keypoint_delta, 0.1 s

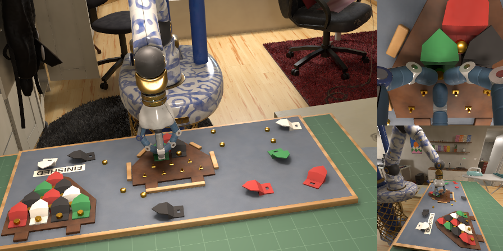R -123 673 1070, 0 100 0, 92 0 -39, 10, tips 0 -12 132, 11 7 132, -11 7 133. Base. Camera 707, -4 49 87, 100 8 0

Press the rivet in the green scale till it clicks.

R500508500508500497493500503t500504500i497497500m504497500 B500500500
